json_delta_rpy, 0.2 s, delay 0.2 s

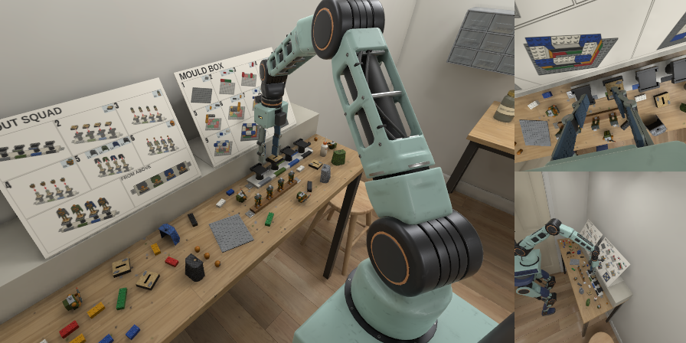R 578 -215 95, 0 1 -100, 8 -100 -1, 54. Base. Camera -9 336 635, 60 -51 -61, -64 -77 1

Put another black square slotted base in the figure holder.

{"arm": {"position": {"x": -6.1, "y": 54.4, "z": 0.1}, "rotation": {"roll": -0.1, "pitch": 0.3, "yaw": -2.0}}}
